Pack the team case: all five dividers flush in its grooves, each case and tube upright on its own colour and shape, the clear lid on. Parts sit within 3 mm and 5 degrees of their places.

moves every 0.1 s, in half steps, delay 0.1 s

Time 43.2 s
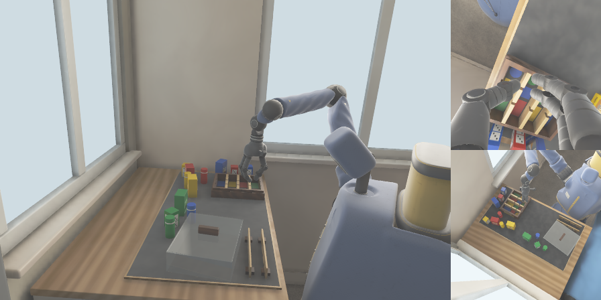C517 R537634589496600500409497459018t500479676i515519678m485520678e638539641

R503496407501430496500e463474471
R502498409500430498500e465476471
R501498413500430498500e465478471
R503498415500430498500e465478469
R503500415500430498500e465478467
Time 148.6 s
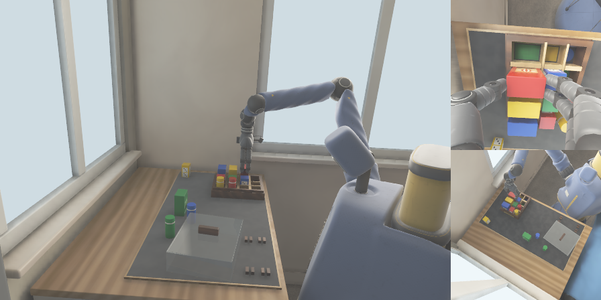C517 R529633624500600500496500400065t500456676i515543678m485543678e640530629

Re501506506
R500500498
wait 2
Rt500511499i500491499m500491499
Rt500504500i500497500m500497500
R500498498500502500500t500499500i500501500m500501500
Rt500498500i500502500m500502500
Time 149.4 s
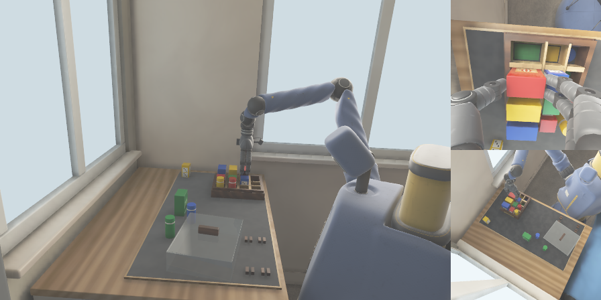C517 R529635624500600500496500400065t500455676i515543678m485543678e640530630

Rt500497500i500503500m500503500
Rt500496500i500504500m500504500
Rt500495500i500504500m500505500
Rt500497500m500503500
R501494496t500498500
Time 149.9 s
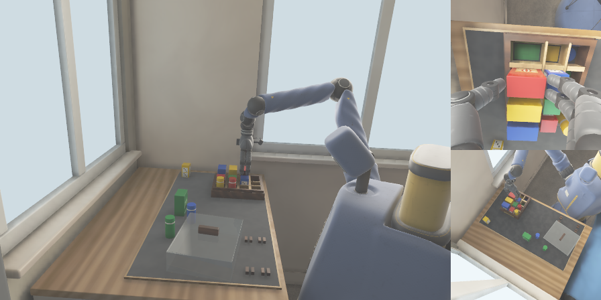C517 R529635624500600500495500400076t500450676i515548678m485549678e640531630

R501484496500498500500
R497472491t500506500i500494500m500494500
R490458478500498500500t500512500i500488500m500488500
R477454461500496500500t500512500i500488500m500488500e481476472
R462466440502494500500t500512500i500488500m500488500e465478469
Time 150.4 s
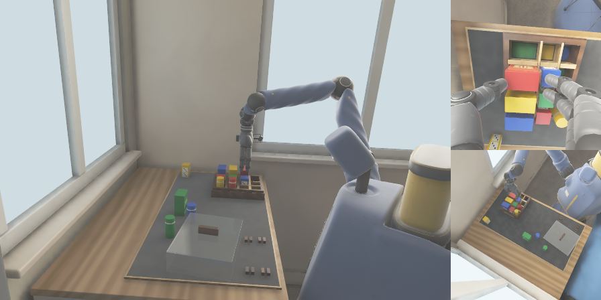C517 R528629621500600500497500400063t500457677i515542678m485542678e640529628

R453482422500492500500t500503500i500498500m500498500e452486473
R449492413500492500500i500499500m500499500e443490476
R447496411500490500500t500502500i500498500m500498500e439492477
R446498407500488500500t500508499i500493499m500493499e437494476
R444498407498490502500t500504500i500496500m500496500e438496473
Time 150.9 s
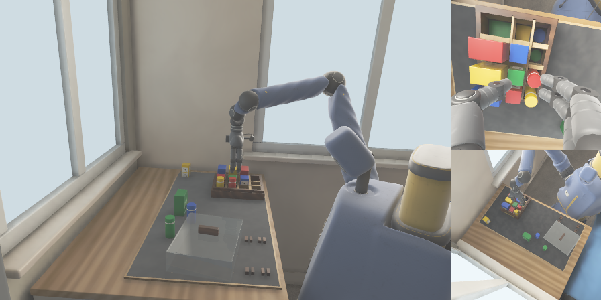C517 R514626599501600501506501400049t500463677i515535678m485535678e626523619

R445496409498488502500t500505499i500496499m500496499
R445496409500488502500t500498500i500501500m500501500
R445498409500488502500m500501500
R445498409500486500500e436496460
R445498409498486500500e435496454
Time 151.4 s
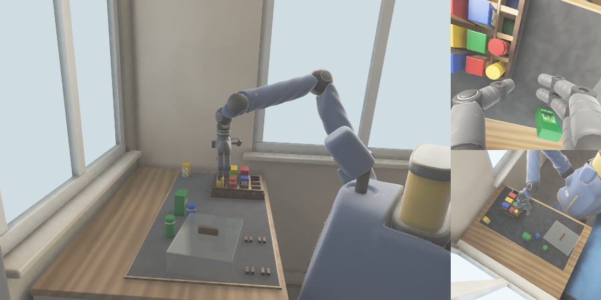C517 R499626574500600501517501401043t500467676i515532678m485532678e608521608

R445496409498486502500e437500454
R445498409500486502500e437502454
R445496409500488502500e436504448
R445498409500488502500e437506446
R445498409500488502500e439508442
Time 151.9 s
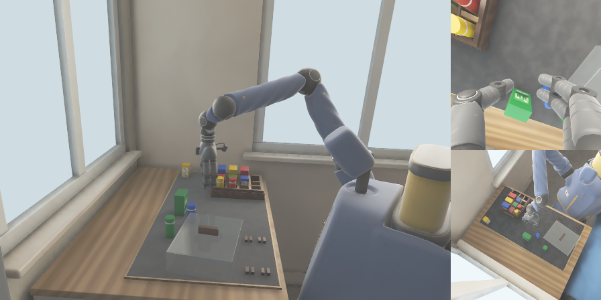C517 R483625549501600501529501404044t500466676i515532678m485532678e590520592

R445498409498488502500e440508438
R445500409498488500500
R445500409500488502500
R445502409500490502500
R445502411500490502500
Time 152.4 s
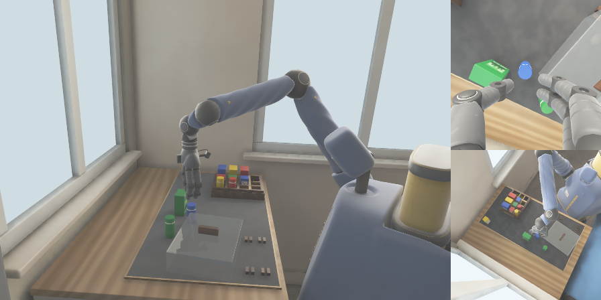C517 R468626524501600500540500408044t500466676i515532678m485532678e573522573

R447506413500492502500
R453508420500494502500e453518433
R463512436500496502500
R477512459500496502500
R490510478e476520496
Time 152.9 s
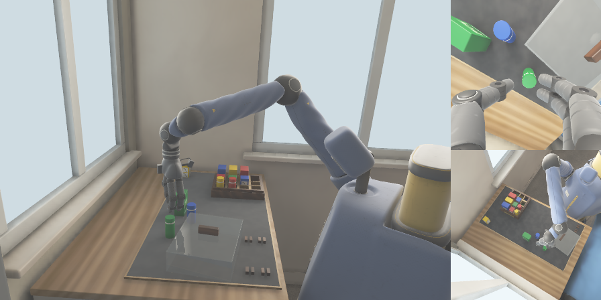C517 R455629503500600501546500411044t500466676i515532678m485532678e560526554

R497504491
R500500500
hold
hold
R502498498
hold
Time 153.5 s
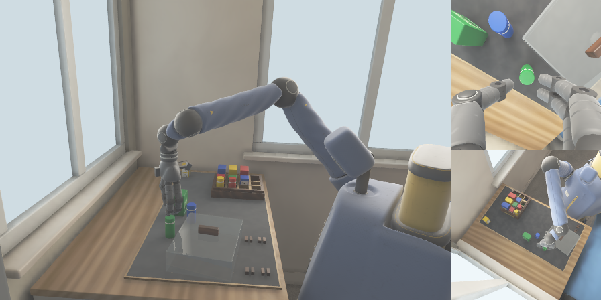C517 R454630502500600500546500411044t500466676i515532678m485532678e558529553

R502498500
hold
R502498500
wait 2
R504508499
R504518499
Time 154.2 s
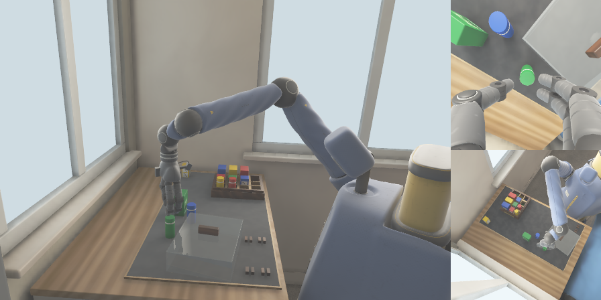C517 R454630502500600500546500411044t500466676i515532678m485532678e558529553

R502530500
R502536500
R502532498
R502522498t500503500i500497500m500496500
R502512498t500504500i500496500
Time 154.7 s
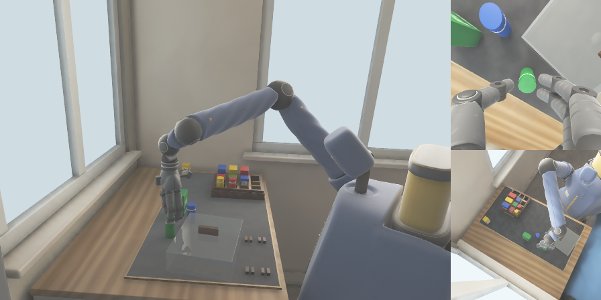C517 R454639502500600500547500411044t500466676i515532678m485532678e555532557

R500502498500502500500m500496500
Rt500504500i500496500m500496500
Rt500504500i500496500m500496500
R502498500m500496500
Rt500504500i500496500m500496500
